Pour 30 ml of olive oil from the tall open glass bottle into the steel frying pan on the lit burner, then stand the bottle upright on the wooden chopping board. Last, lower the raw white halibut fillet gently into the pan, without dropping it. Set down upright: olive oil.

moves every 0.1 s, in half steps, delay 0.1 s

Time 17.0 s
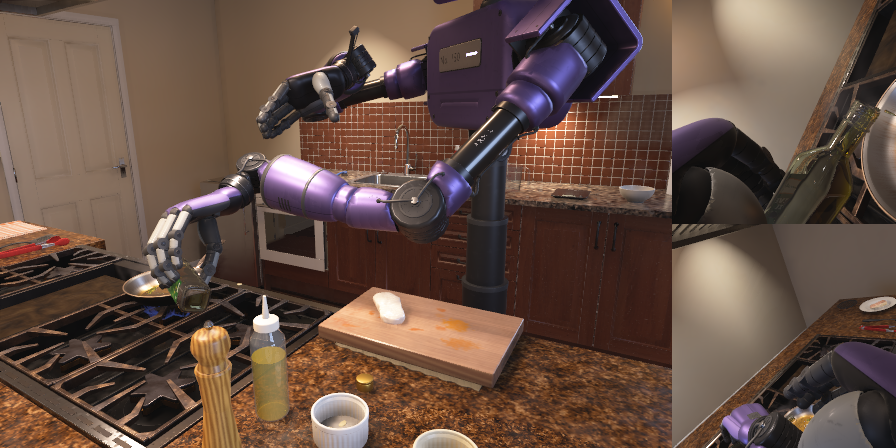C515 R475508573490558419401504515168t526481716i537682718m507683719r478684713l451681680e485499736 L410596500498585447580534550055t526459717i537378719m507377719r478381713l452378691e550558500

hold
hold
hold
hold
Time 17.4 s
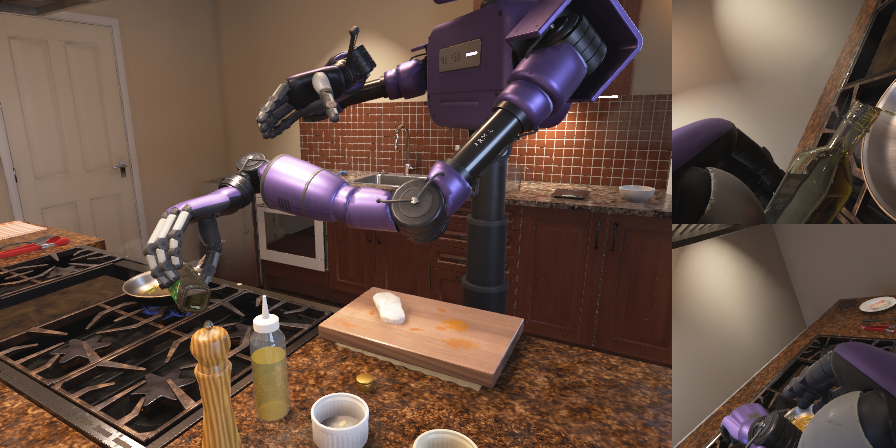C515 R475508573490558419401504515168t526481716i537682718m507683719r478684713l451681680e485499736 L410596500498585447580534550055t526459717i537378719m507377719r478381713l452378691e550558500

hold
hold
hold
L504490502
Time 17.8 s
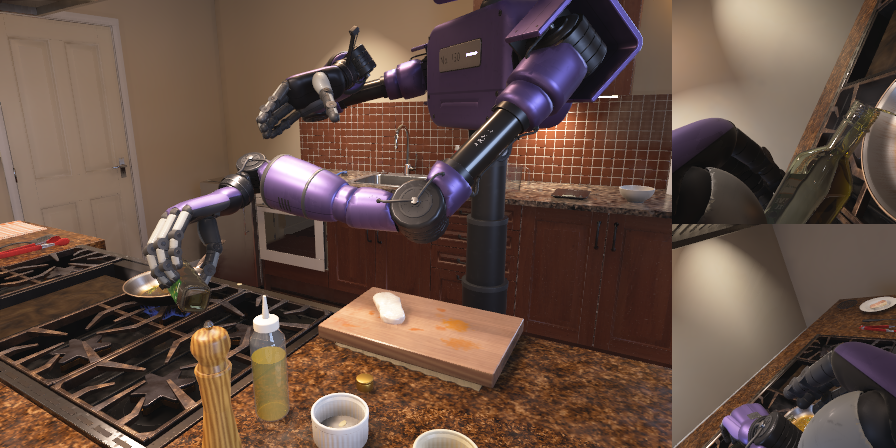C515 R475508573490558419401504515168t526481716i537682718m507683719r478684713l451681680e485499736 L410596500498585447580534550055t526459717i537378719m507377719r478381713l452378691e550558500

L503488503498500499500
hold
hold
hold
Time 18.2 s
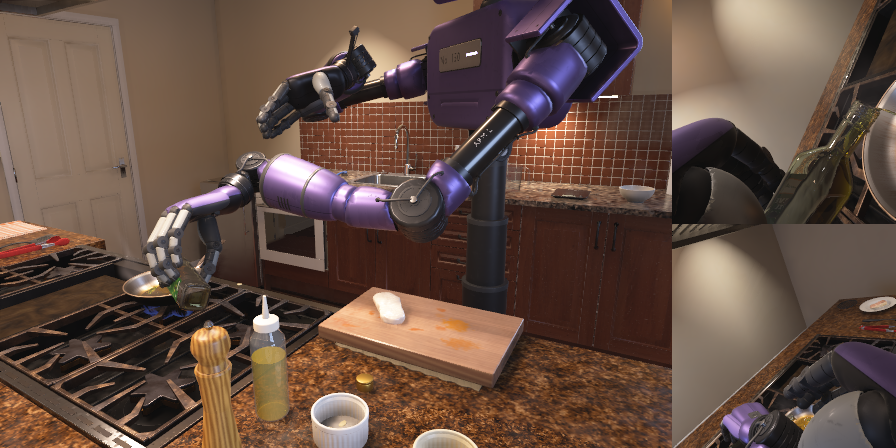C515 R475508573490558419401504515168t526481716i537682718m507683719r478684713l451681680e485499736 L410595501498584446580534549055t526459717i537378719m507377719r478381713l452378691e549557500

hold
hold
hold
hold
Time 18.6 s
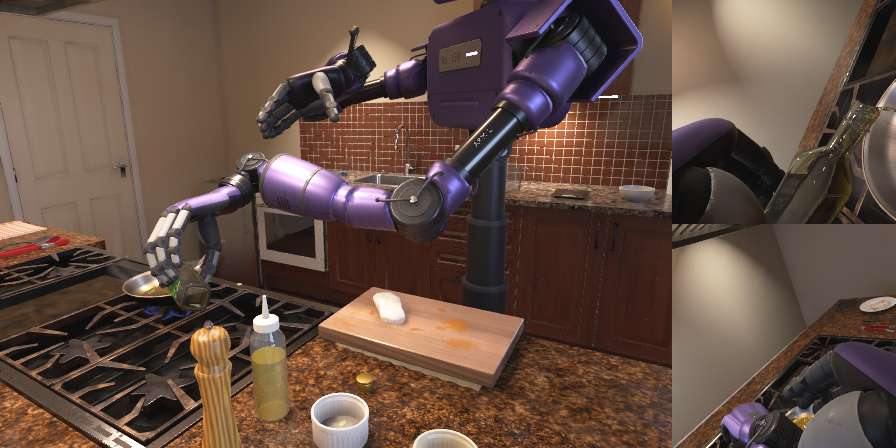C515 R475508573490558419401504515168t526481716i537682718m507683719r478684713l451681680e485499736 L410595501498584446580534549055t526459717i537378719m507377719r478381713l452378691e550557500

hold
hold
hold
hold
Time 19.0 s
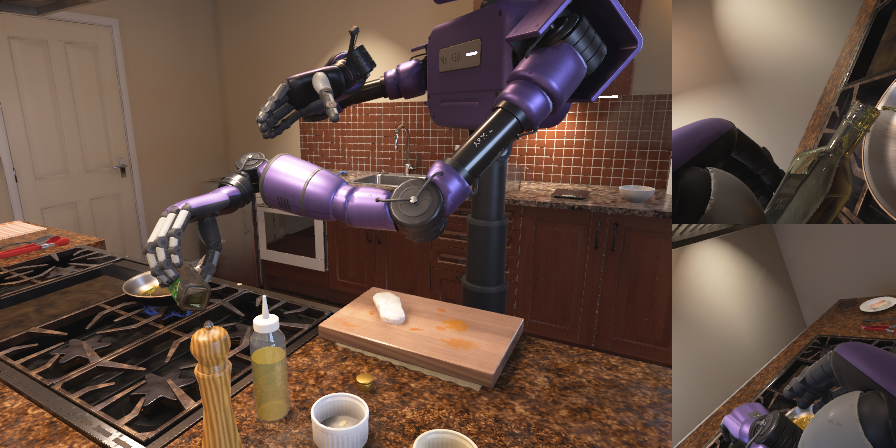C515 R475508573490558419401504515168t526481716i537682718m507683719r478684713l451681680e485499736 L410595501498584446580534549055t526459717i537378719m507377719r478381713l452378691e550557500

hold
hold
hold
hold
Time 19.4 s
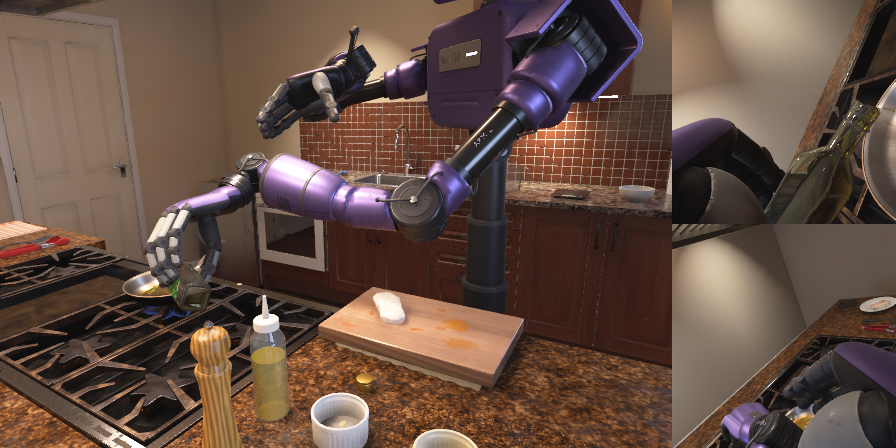C515 R475508573490558419401504515168t526481716i537682718m507683719r478684713l451681680e485499736 L410595501498584446580534549055t526459717i537378719m507377719r478381713l452378691e550557500

hold
hold
hold
hold
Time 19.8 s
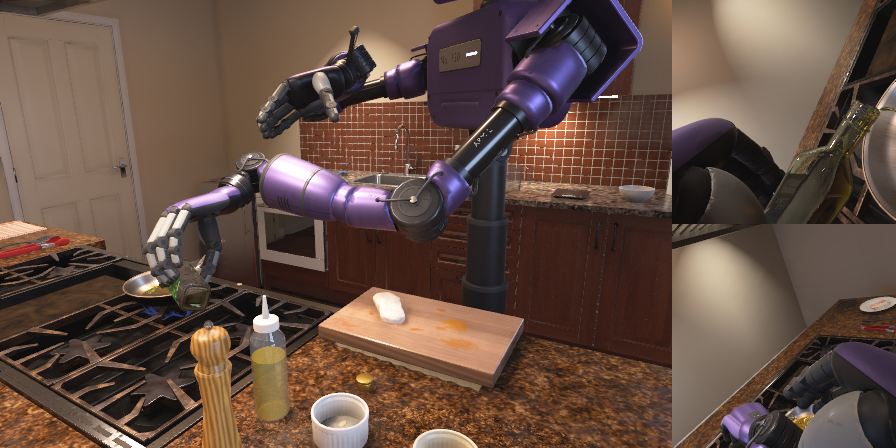C515 R475508573490558419401504515168t526481716i537682718m507683719r478684713l451681680e485499736 L410595501498584446580534549055t526459717i537378719m507377719r478381713l452378691e550557500

hold
hold
hold
hold
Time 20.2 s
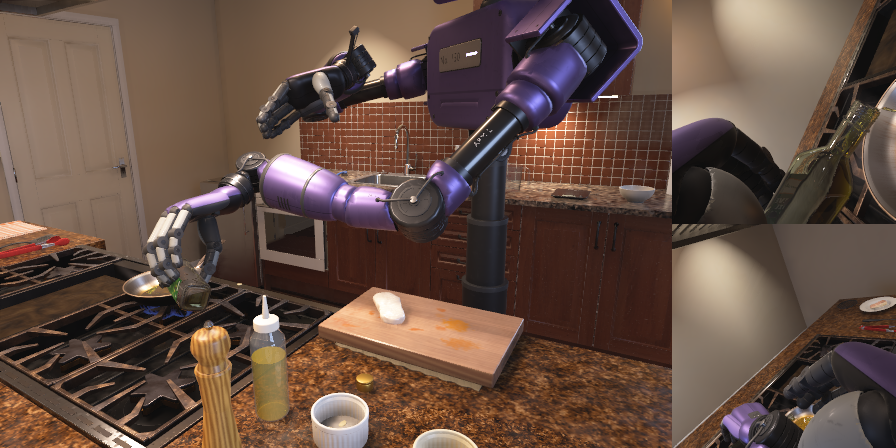C515 R475508573490558419401504515168t526481716i537682718m507683719r478684713l451681680e485499736 L410595501498584446580534549055t526459717i537378719m507377719r478381713l452378691e550557500

hold
hold
hold
hold
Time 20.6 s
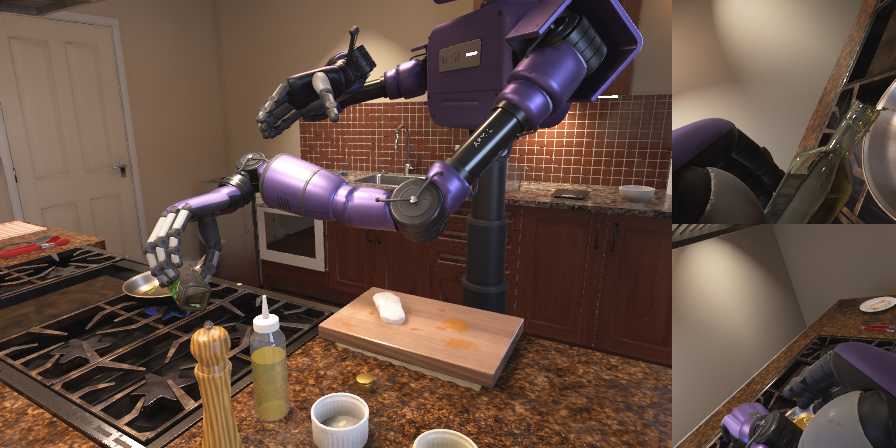C515 R475508573490558419401504515168t526481716i537682718m507683719r478684713l451681680e485499736 L410595501498584446580534549055t526459717i537378719m507377719r478381713l452378691e550557500

hold
hold
hold
hold
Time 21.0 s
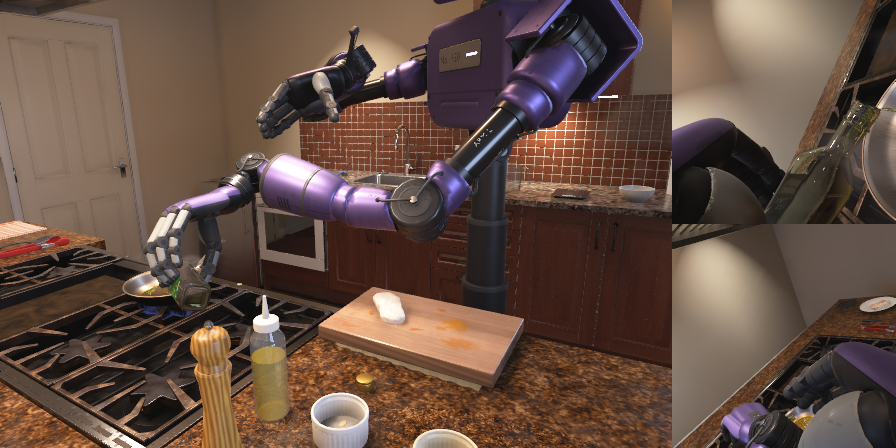C515 R475508573490558419401504515168t526481716i537682718m507683719r478684713l451681680e485499736 L410595501498584446580534549055t526459717i537378719m507377719r478381713l452378691e550557500

hold
hold
hold
L504488500506500505500t500467491m500510496
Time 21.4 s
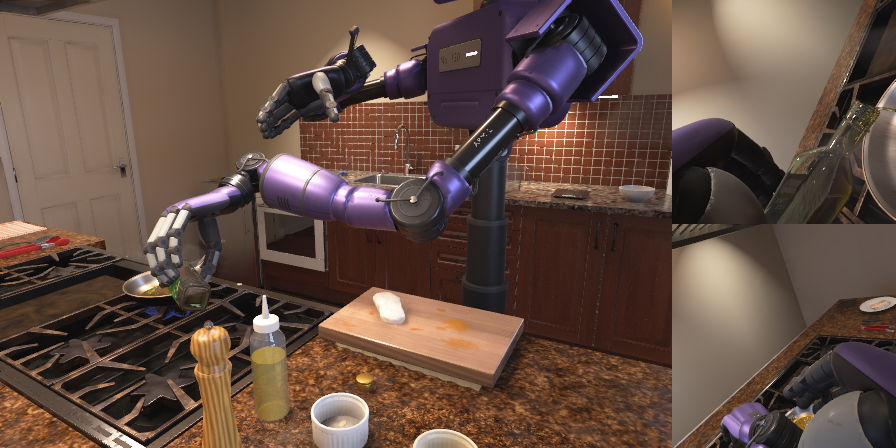C515 R475508573490558419401504515168t526481716i537682718m507683719r478684713l451681680e485499736 L410595501498584446580534549055t526459717i537378719m507377719r478381713l452378691e550557500

L504484500514500508500
L505478498523500513500
L504474495528500517500e511504481
L505468494529498518500e514506478
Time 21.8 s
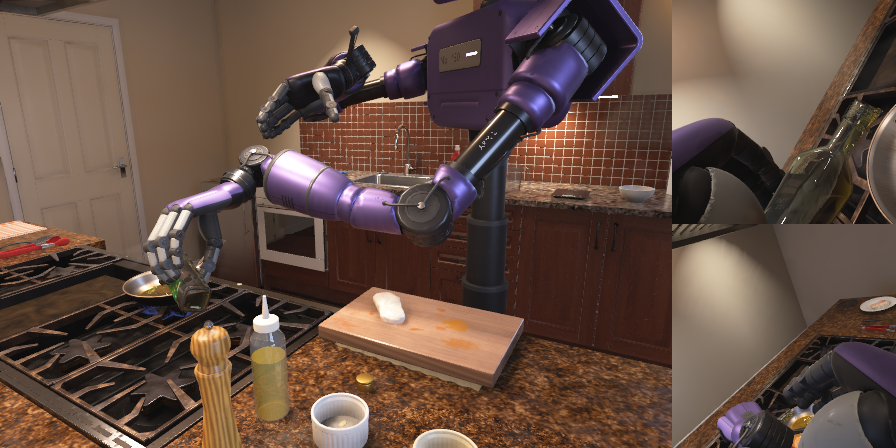C515 R475508573490558419401504514168t526481716i537682718m507683719r478684713l451681680e485499737 L410592501489591460577533554055t526459717i537378719m507377719r478381713l452378691e554560495

L508466493529498518500e515508482
L509460491529498518500e516508483
L511458490529498518500
L522456486529498518500
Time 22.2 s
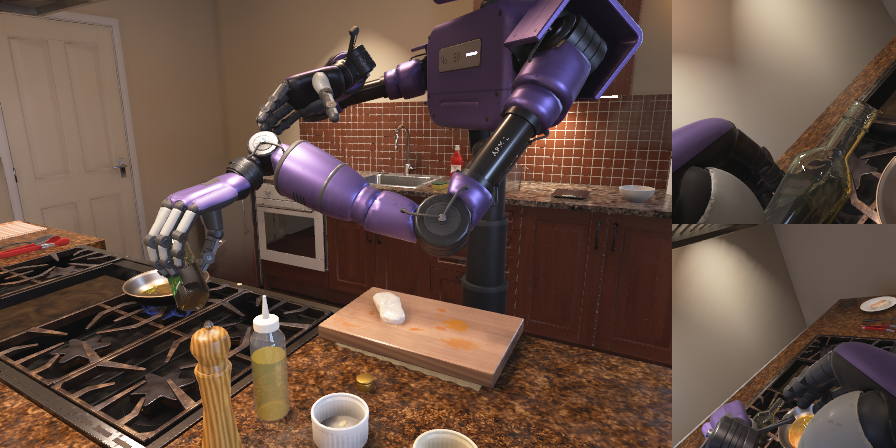C515 R475508573490558419401504514168t526481716i537682718m507683719r478684713l451681680e485499737 L410586501476595482573530562055t526459717i537378719m506377719r478381713l452378691e562565489

L540462481529498518500
L568470471526498516500t503465491i499520496m501510497l500502500
L592476462522500514500e580534455
L604484459519500511500e588530452
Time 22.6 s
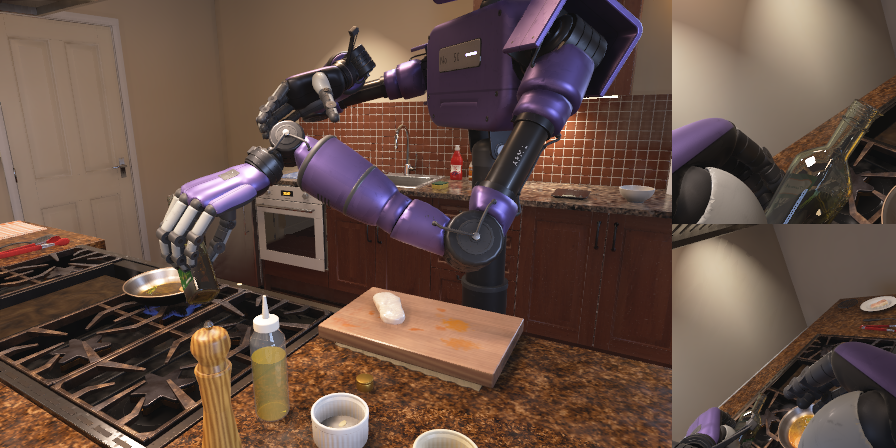C515 R475508573491558419401504514168t526481716i537682718m507683719r478684713l451681680e485499737 L422579497463593502569526567055t526459717i537378720m507377719r478381713l452379691e580573480

L606492460516500507500e588526456
L606496465515500505500e585520462
L606498465514500502500e587516463
L607496463514500502500t503464491m500511497l500501500e588510465
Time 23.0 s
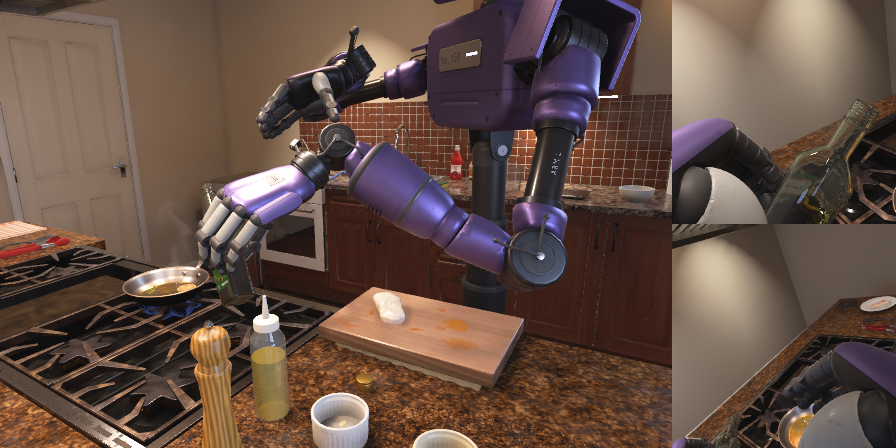C515 R475508573491558419401504514168t526481716i537682718m507683719r478684713l451681680e485499737 L444578490455588515568523569055t526459717i537378720m507377719r478381713l452380691e606580470

L608496461516500503500e593506465
L607496463515500505500e596500467
L604498464515500505500
L600498464514500504500
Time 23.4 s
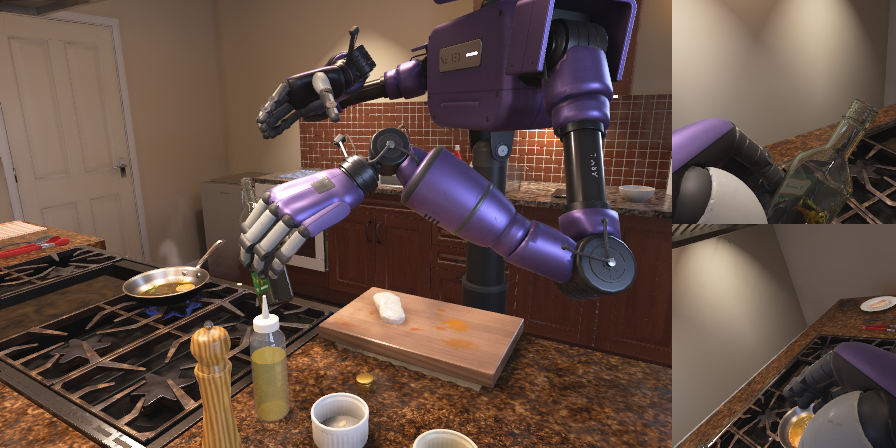C515 R475508573491558419401504514168t526481716i537682718m507683719r478684713l451681680e485499737 L467576483450582526567519571055t527458718i537378720m507377720r478382713l452380691e636581463

L597498465513500501500
L594498468513500501500i499521495m501512497l500501500
L591498469514500504500e581506530
L594500468514502504500e574530580
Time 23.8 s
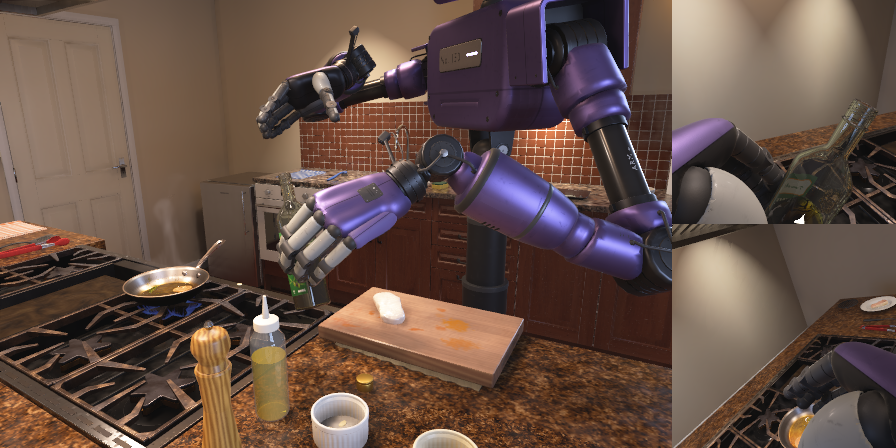C515 R475508573491558419401504514168t526481716i537682718m507683719r478684713l451681680e485499737 L487575477446576535568515572055t527458718i537378720m507377720r478382713l452381691e663579464

L598500468514500504500e567536600
L602500465514498504500e564526591
L606502465515498505500e566512578
L606502465516500507500e576490550
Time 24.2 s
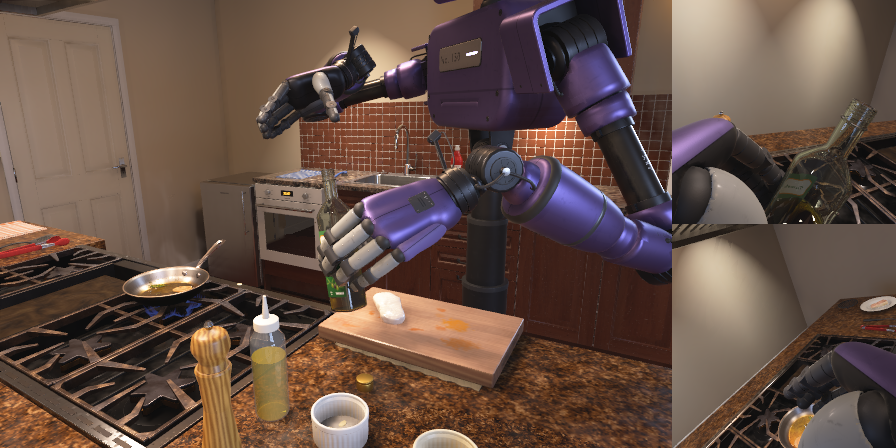C515 R475508573491558419401504514168t526481716i537682718m507683719r478684713l451681680e485499737 L508574470442568544568510573055t527458718i537378720m507377720r478382713l452381691e686582485

L606502465516500507500e585468521
L606502465515500505500e584454507
L608502465517502506500e581448506
L608502465517502506500
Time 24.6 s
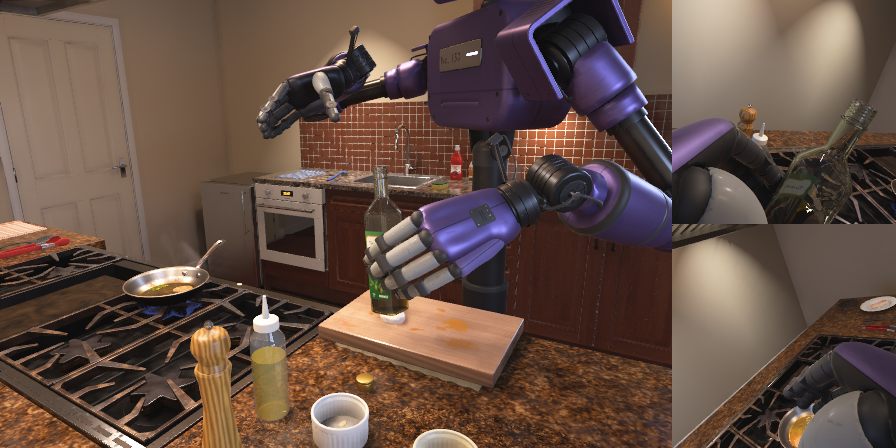C515 R475508573490558419401504514168t526481716i537682718m507683719r478684713l451681680e485499737 L530573464438558552568507573055t526458718i537378720m507377720r478382713l452381691e711570493

L606504465517502506500
L603512467517502506500
L597534469516502503500e531478523
L582552474e512498527
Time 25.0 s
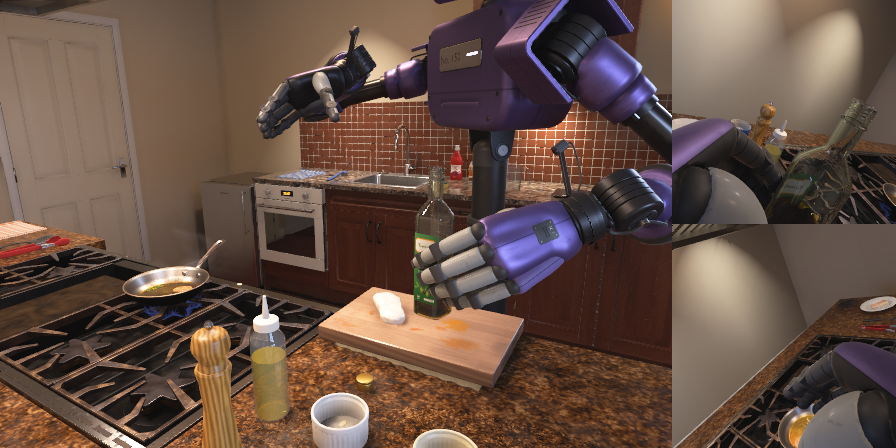C515 R475508573490558419401504514168t526481716i537682718m507683719r478684713l451681680e485499737 L552576457435549558568503573055t526458718i537378720m507377720r478382713l452381691e728558503

L559560481506502501500e498506514
L538554489
L521540496
L511528500
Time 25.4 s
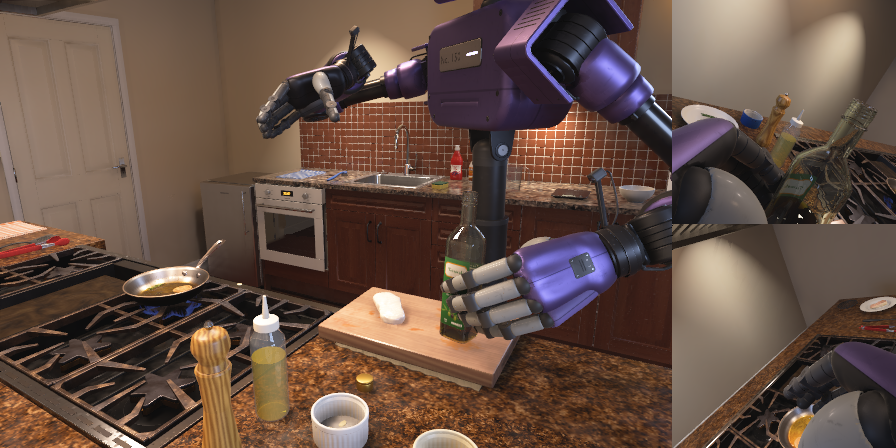C515 R475508573490558419401504515168t526481716i537682718m507683719r478684713l451681680e485499736 L560587454434546560568503573055t526458718i537378720m507377720r478382713l452381691e728559512

L505520502
L504514502
L504506500
hold
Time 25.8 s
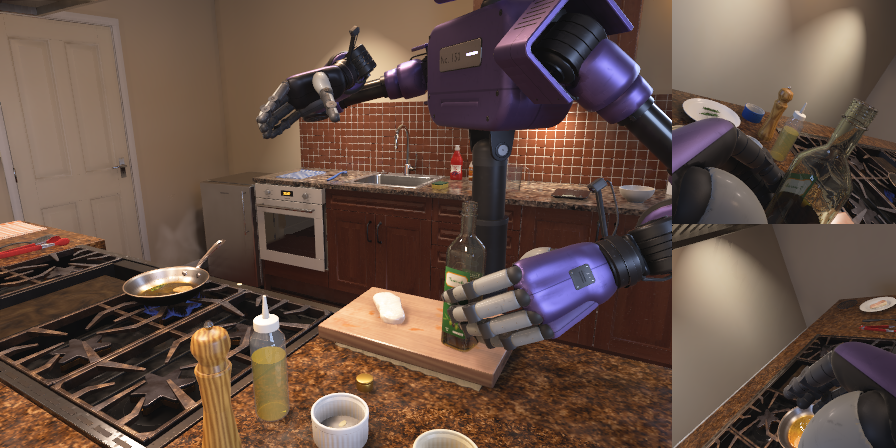C515 R475508573490558419401504515168t526481716i537682718m507683719r478684713l451681680e485499736 L560590454435547560569502573055t527458718i537377720m507377720r478382713l452381691e728560512

hold
hold
hold
hold
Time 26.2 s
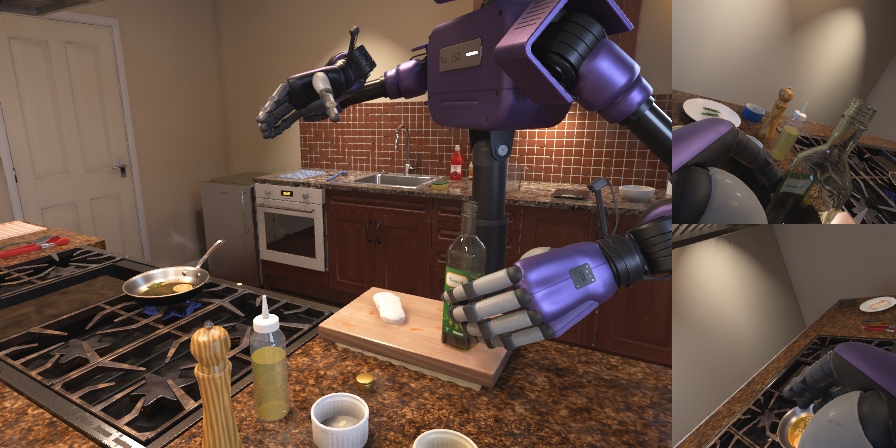C515 R475508573490558419401504515168t526481716i537682718m507683719r478684713l451681680e485499736 L561590454435547560569502573055t527458718i537377720m507377720r479382713l452381691e728559511

hold
hold
hold
hold
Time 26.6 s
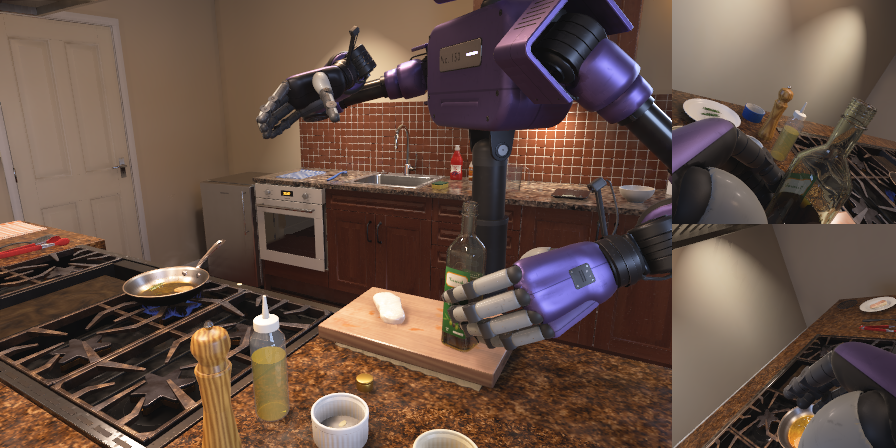C515 R475508573490558419401504515168t526481716i537682718m507683719r478684713l451681680e485499736 L561590454435547560569502573055t527458718i537377720m507377720r479382713l452381691e728559511

hold
hold
hold
hold
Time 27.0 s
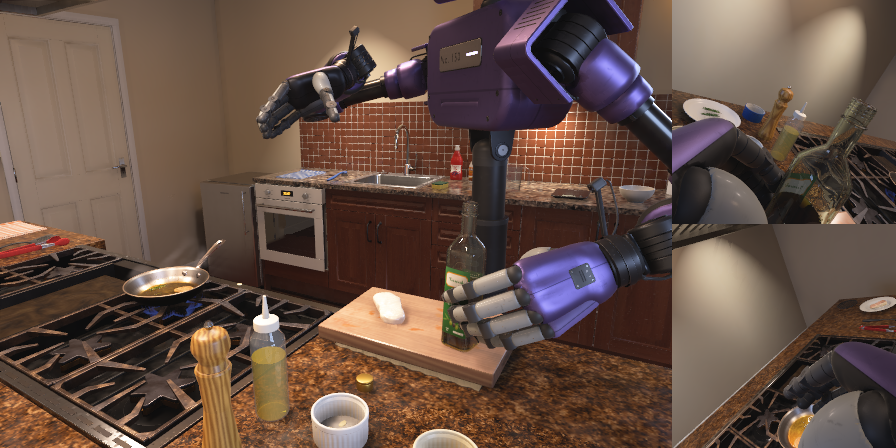C515 R475508573490558419401504515168t526481716i537682718m507683719r478684713l451681680e485499736 L561590454435547560569502573055t527458718i537377720m507377720r479382713l452381691e728559511

hold
hold
hold
hold
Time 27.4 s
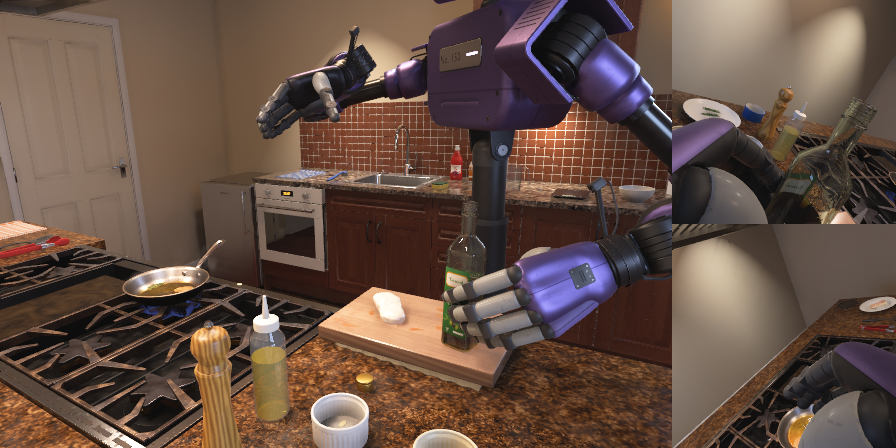C515 R475508573490558419401504515168t526481716i537682718m507683719r478684713l451681680e485499736 L561590454435547560569502573055t527458718i537377720m507377720r479382713l452381691e728559511

hold
hold
hold
hold
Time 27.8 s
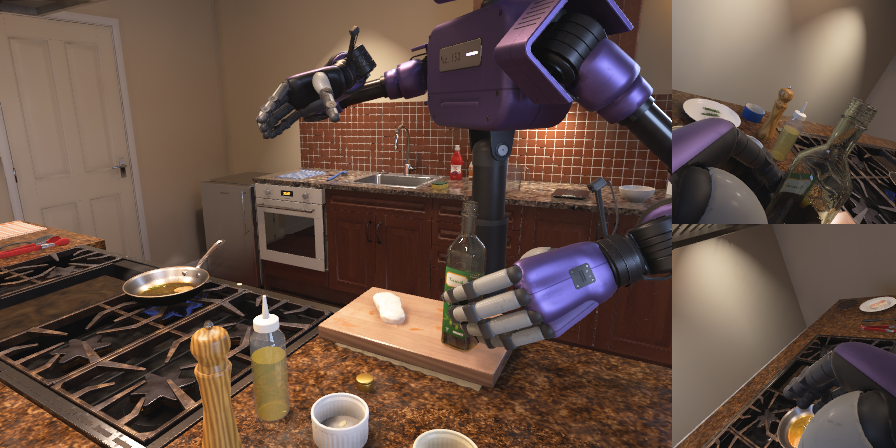C515 R475508573490558419401504515168t526481716i537682718m507683719r478684713l451681680e485499736 L561590454435547560569502573055t527458718i537377720m507377720r479382713l452381691e728559511

hold
hold
hold
hold
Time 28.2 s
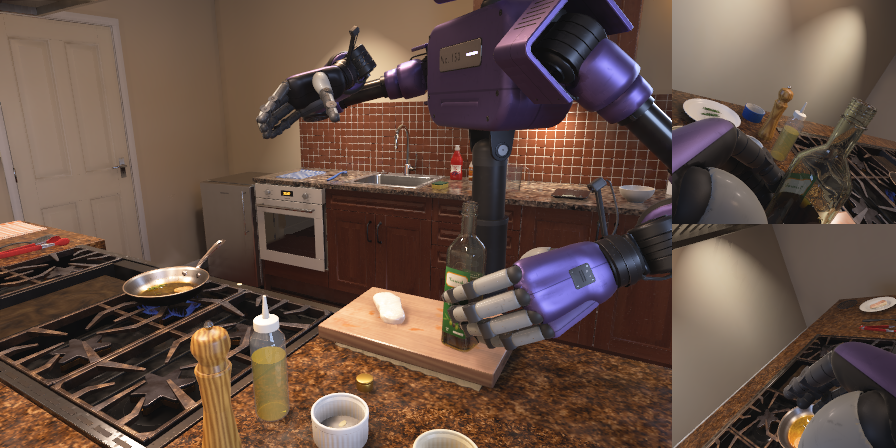C515 R475508573490558419401504515168t526481716i537682718m507683719r478684713l451681680e485499736 L561590454435547560569502573055t527458718i537377720m507377720r479382713l452381691e728559511

hold
hold
hold
hold
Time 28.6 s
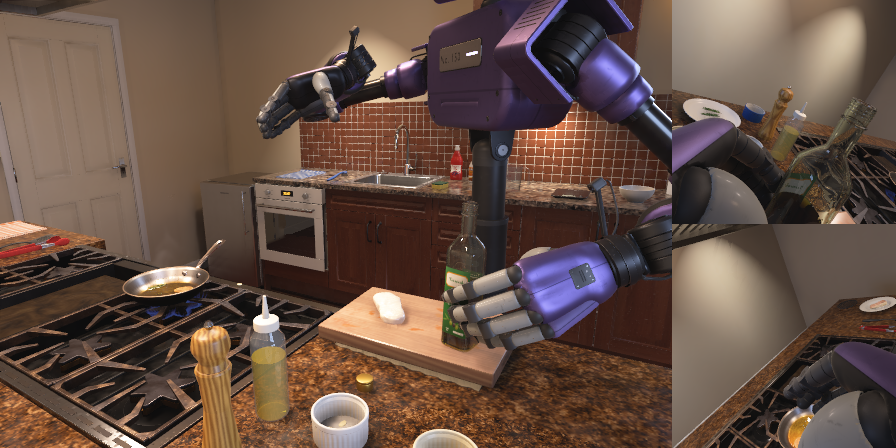C515 R475508573490558419401504515168t526481716i537682718m507683719r478684713l451681680e485499736 L561590454435547560569502573055t527458718i537377720m507377720r479382713l452381691e728559511

hold
hold
hold
hold
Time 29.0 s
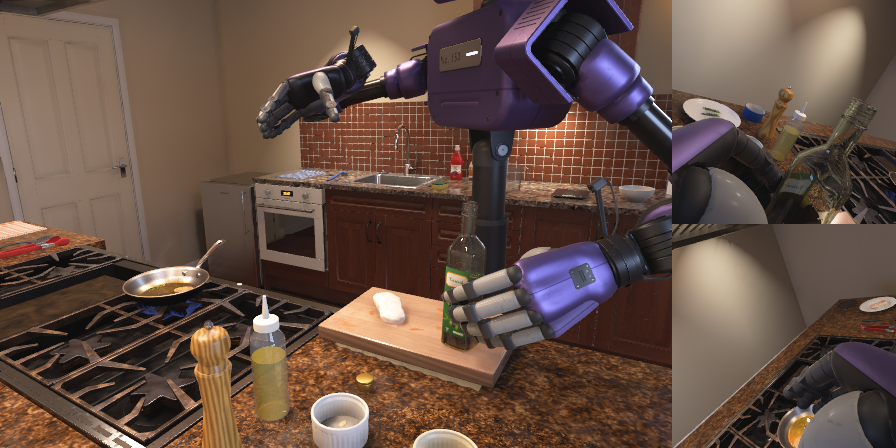C515 R475508573490558419401504515168t526481716i537682718m507683719r478684713l451681680e485499736 L561590454435547560569502573055t527458718i537377720m507377720r479382713l452381691e728559511

hold
hold
hold
hold
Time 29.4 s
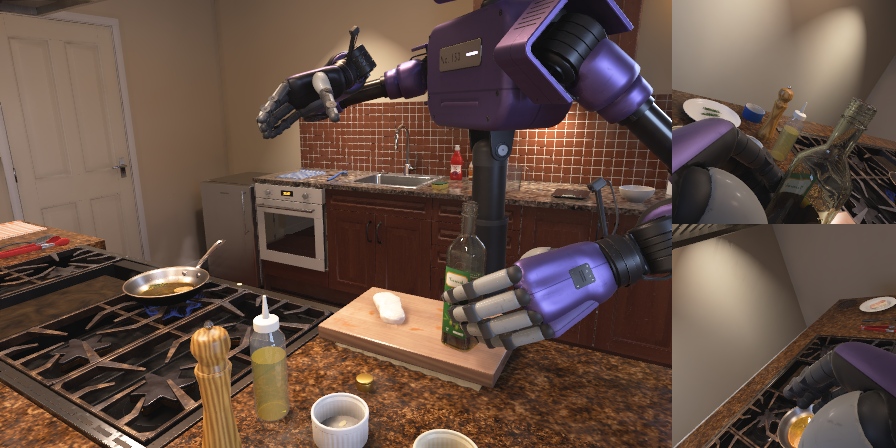C515 R475508573490558419401504515168t526481716i537682718m507683719r478684713l451681680e485499736 L561590454435547560569502573055t527458718i537377720m507377720r479382713l452381691e728559511

hold
hold
hold
hold
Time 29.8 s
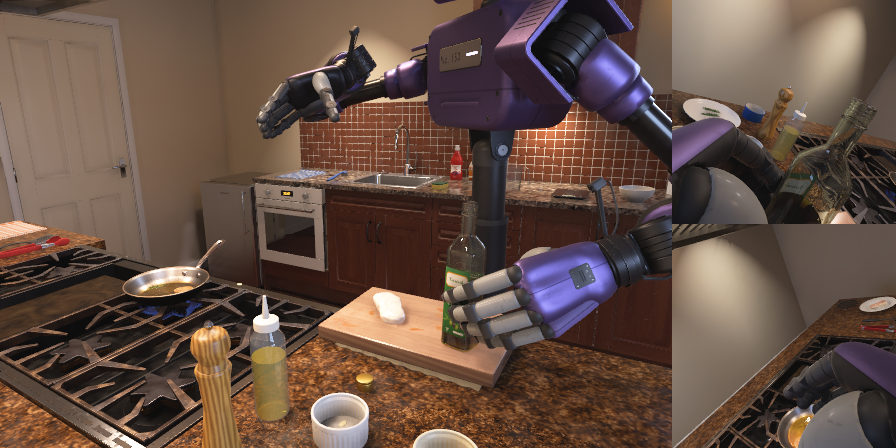C515 R475508573490558419401504515168t526481716i537682718m507683719r478684713l451681680e485499736 L561590454435547560569502573055t527458718i537377720m507377720r479382713l452381691e728559511

hold
hold
hold
hold
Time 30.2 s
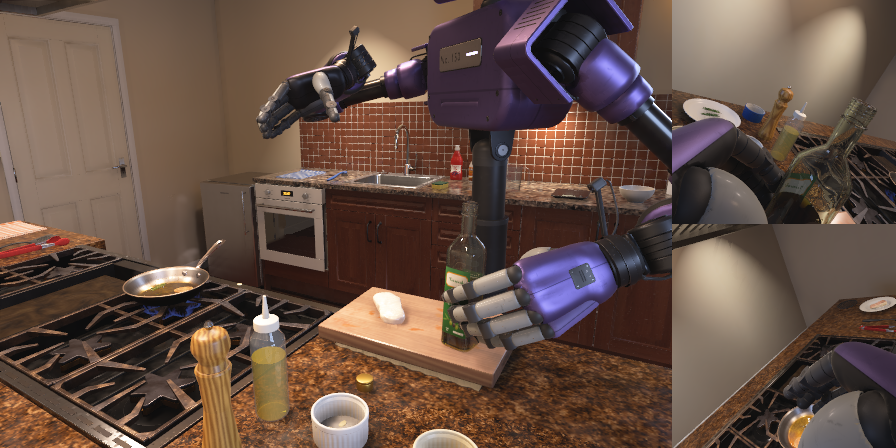C515 R475508573490558419401504515168t526481716i537682718m507683719r478684713l451681680e485499736 L561590454435547560569502573055t527458718i537377720m507377720r479382713l452381691e728559511

hold
hold
hold
hold
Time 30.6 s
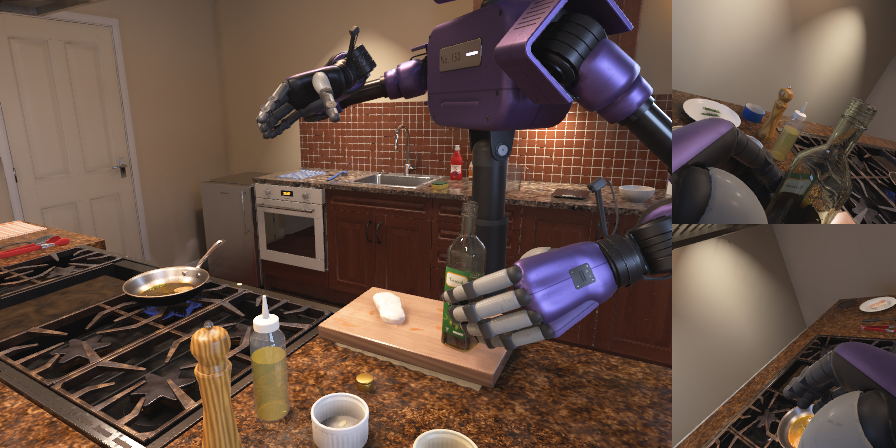C515 R475508573490558419401504515168t526481716i537682718m507683719r478684713l451681680e485499736 L561590454435547560569502573055t527458718i537377720m507377720r479382713l452381691e728559511

hold
hold
hold
hold
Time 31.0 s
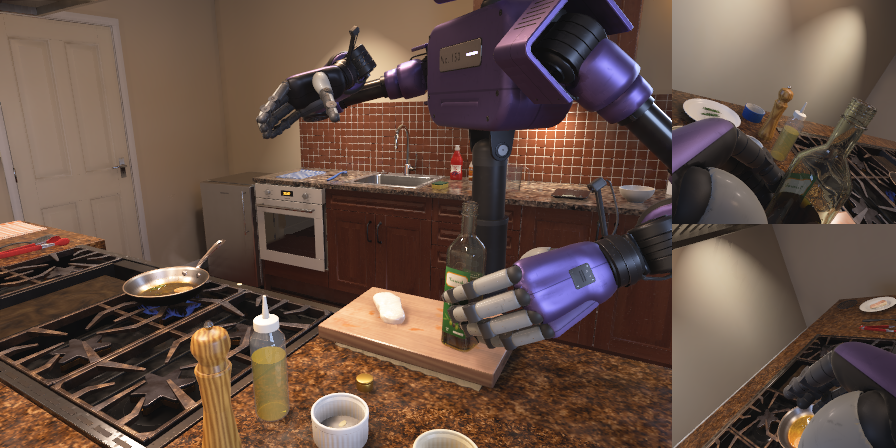C515 R475508573490558419401504515168t526481716i537682718m507683719r478684713l451681680e485499736 L561590454435547560569502573055t527458718i537377720m507377720r479382713l452381691e728559511

hold
hold
hold
hold
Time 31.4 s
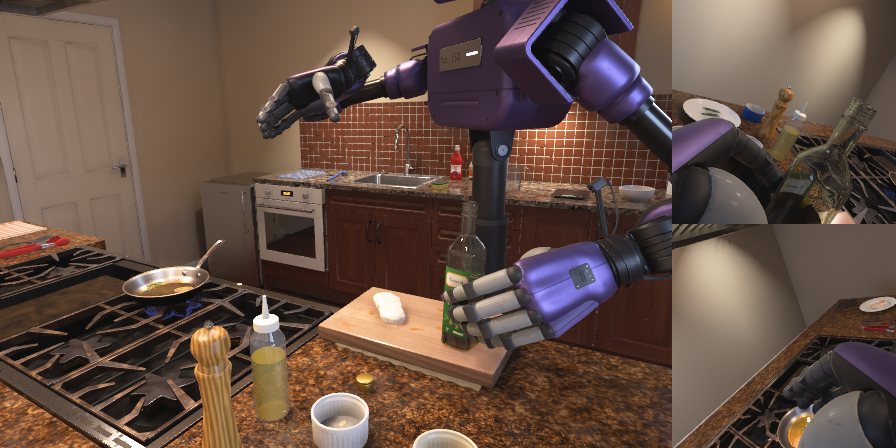C515 R475508573490558419401504515168t526481716i537682718m507683719r478684713l451681680e485499736 L561590454435547560569502573055t527458718i537377720m507377720r479382713l452381691e728559511

hold
hold
hold
hold
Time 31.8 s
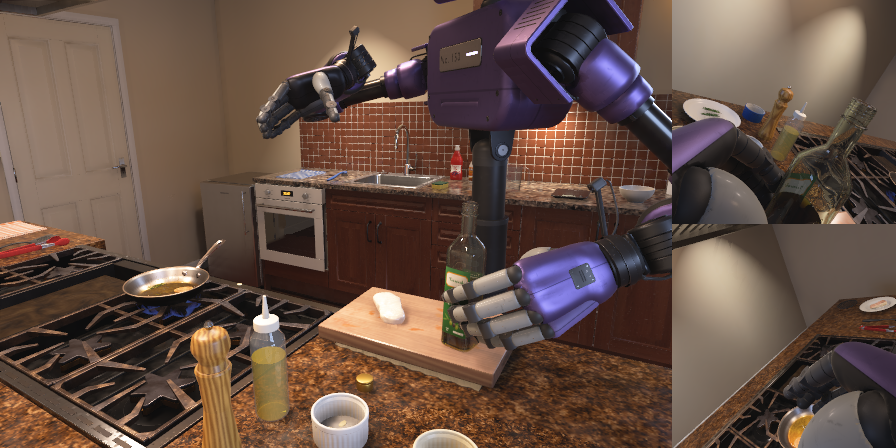C515 R475508573490558419401504515168t526481716i537682718m507683719r478684713l451681680e485499736 L561590454435547560569502573055t527458718i537377720m507377720r479382713l452381691e728559511

hold
hold
hold
hold
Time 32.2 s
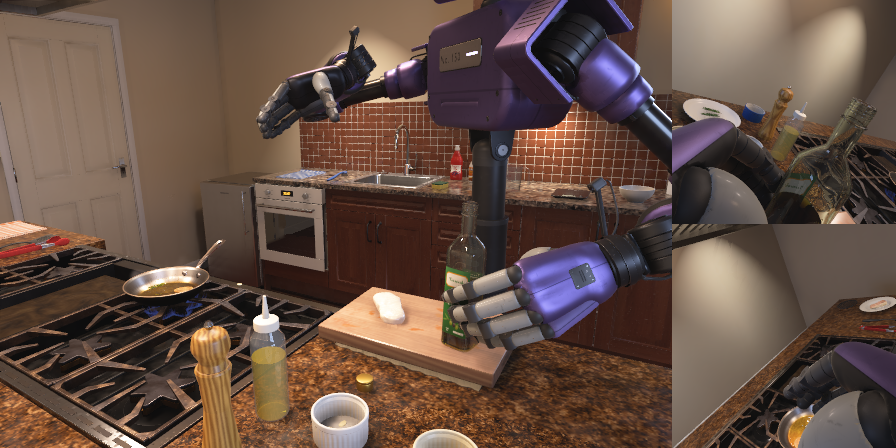C515 R475508573490558419401504515168t526481716i537682718m507683719r478684713l451681680e485499736 L561590454435547560569502573055t527458718i537377720m507377720r479382713l452381691e728559511

hold
hold
hold
hold
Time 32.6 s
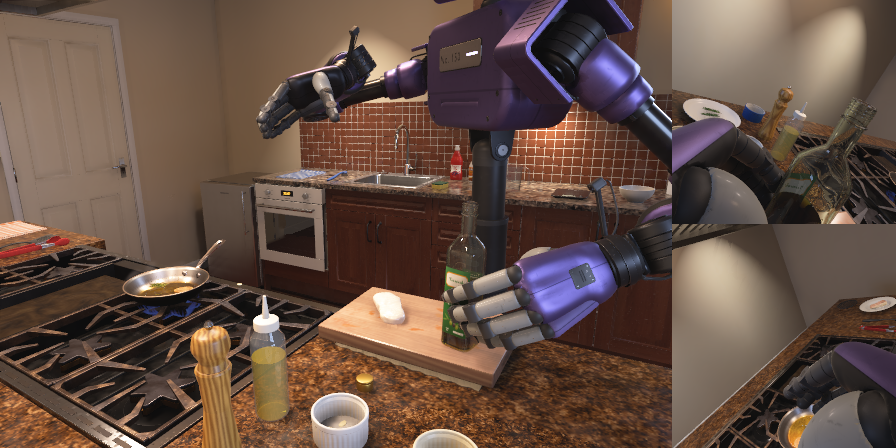C515 R475508573490558419401504515168t526481716i537682718m507683719r478684713l451681680e485499736 L561590454435547560569502573055t527458718i537377720m507377720r479382713l452381691e728559511

hold
hold
hold
hold
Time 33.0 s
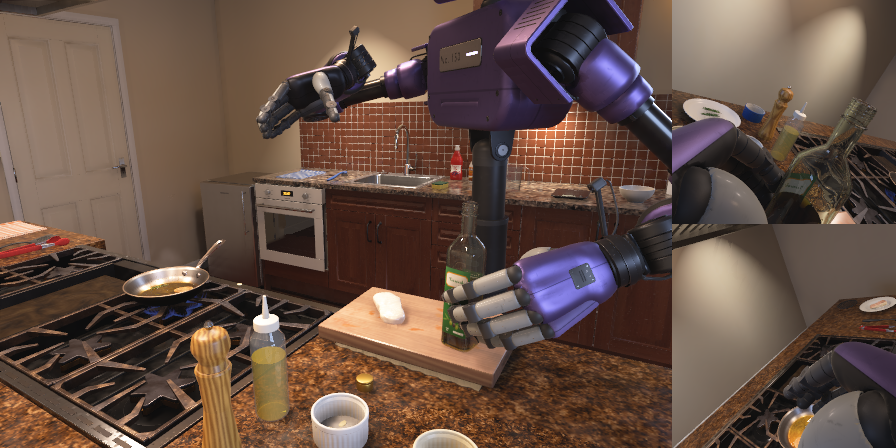C515 R475508573490558419401504515168t526481716i537682718m507683719r478684713l451681680e485499736 L561590454435547560569502573055t527458718i537377720m507377720r479382713l452381691e728559511

hold
hold
hold
hold
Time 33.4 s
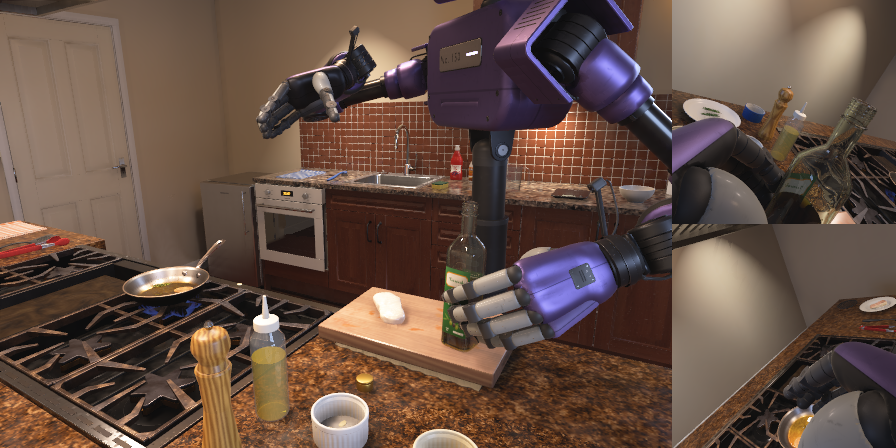C515 R475508573490558419401504515168t526481716i537682718m507683719r478684713l451681680e485499736 L561590454435547560569502573055t527458718i537377720m507377720r479382713l452381691e728559511

hold
hold
hold
hold
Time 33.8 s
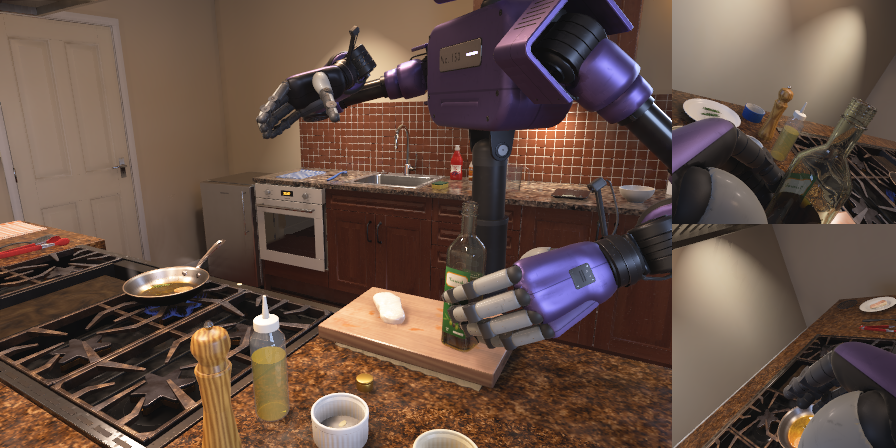C515 R475508573490558419401504515168t526481716i537682718m507683719r478684713l451681680e485499736 L561590454435547560569502573055t527458718i537377720m507377720r479382713l452381691e728559511

hold
hold
hold
hold
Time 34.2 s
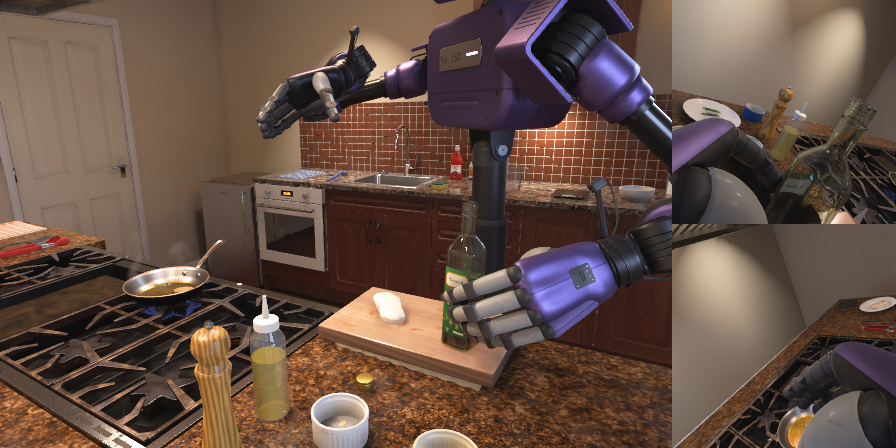C515 R475508573490558419401504515168t526481716i537682718m507683719r478684713l451681680e485499736 L561590454435547560569502573055t527458718i537377720m507377720r479382713l452381691e728559511

hold
hold
hold
hold
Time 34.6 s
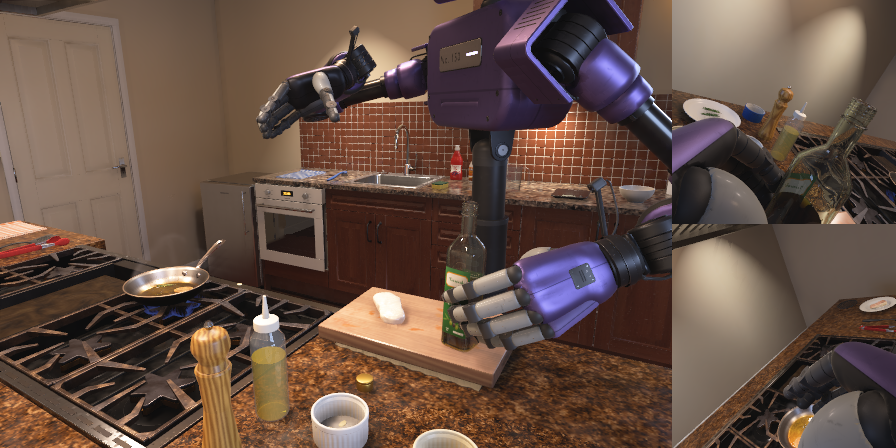C515 R475508573490558419401504515168t526481716i537682718m507683719r478684713l451681680e485499736 L561590454435547560569502573055t527458718i537377720m507377720r479382713l452381691e728559511

hold
hold
hold
hold
